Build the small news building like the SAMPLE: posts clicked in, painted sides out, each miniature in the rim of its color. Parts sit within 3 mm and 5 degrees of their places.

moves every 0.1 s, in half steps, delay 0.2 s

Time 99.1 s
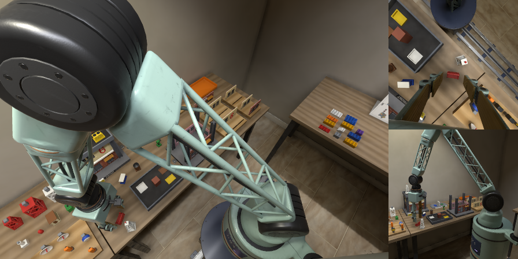C554 R415720295500600500483500401070e468530292

R496544500500502500500
R500548500
R502540500
R500526500
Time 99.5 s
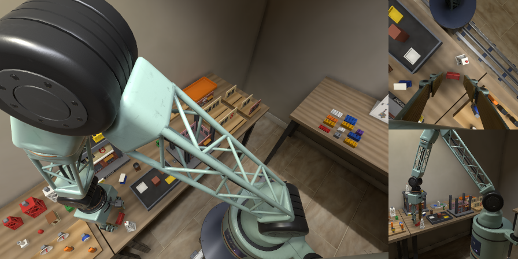C554 R415726295500600500482500402070e462535292

R500510500
hold
hold
R500500500500500500472
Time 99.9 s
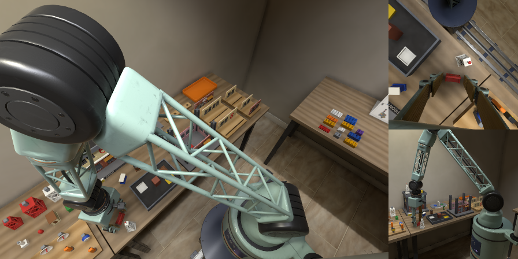C554 R415731295500600500482500402070e459537292

R500500500
hold
hold
hold
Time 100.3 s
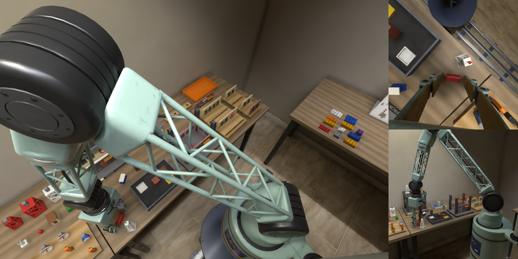C554 R415731295500600500482500402058e459537292

hold
hold
R500500500500500500492
hold
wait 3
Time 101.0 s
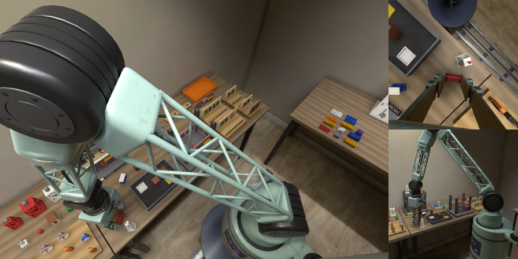C554 R415731295500600500482500402047e459537292

hold
R500488500
R500470500
R500440500
R500418500
R502408500
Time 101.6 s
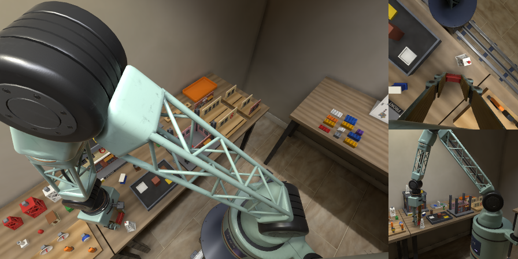C554 R415727295500600500482500402047e464533292

R500412500
R498426500
R498440500
R498464500
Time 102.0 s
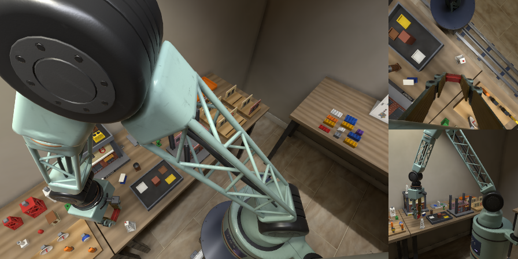C554 R415709295499600500482500402047e478523291

R500478500
R500490500
hold
hold
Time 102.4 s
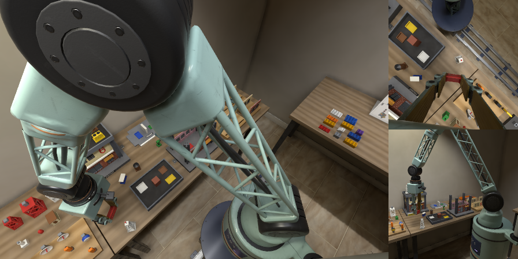C554 R415701295500600500482500402047e482520291

hold
hold
B494499500
B485497500
B473494500
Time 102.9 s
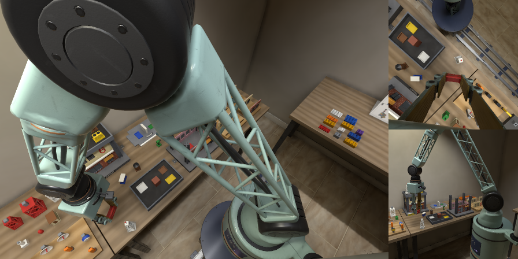C554 R415701295500600500482500402047e483520291

R500500502 B462492500
B452491500
B445490500
B440488500
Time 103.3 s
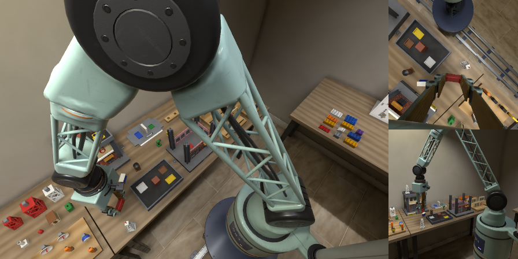C554 R425701305500600500482500402047e493520301

B436487500
B434487500
B435487501
B439488501
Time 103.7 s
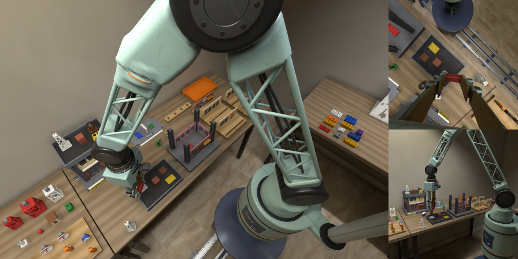C554 R444701324500600500482500402047e512520320

B444489500
B450490500
B458492500
B468494500
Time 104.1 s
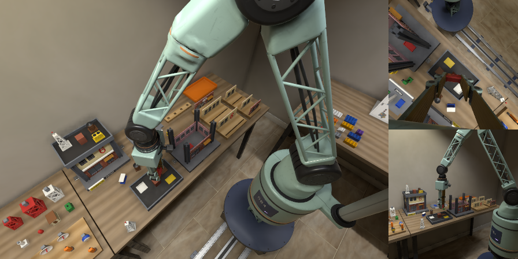C554 R462701341500600500482499402047e530520337

B480496500
R498500498502500498500 B491498500
hold
hold
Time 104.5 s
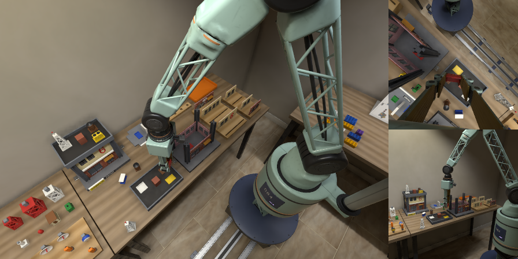C554 R469701348500600499482499402047e537520344

hold
hold
hold
R500486500
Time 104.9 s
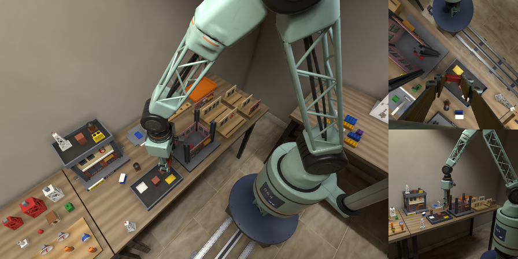C554 R468701347500600500482500402047e536520343

R500466500500498500500
R502434502500492500500
R502410506500480500500
R508390514500458498500
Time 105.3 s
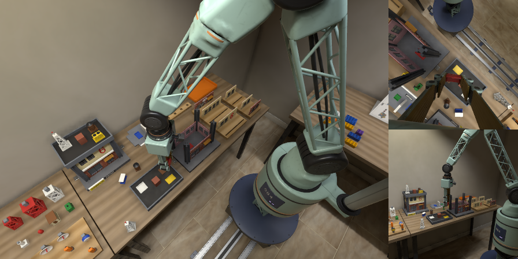C554 R468695348500600500484500401047e542517343

R512386522500436498500
R519404532500426498500
R521426538500424498500
R523452544500426496500
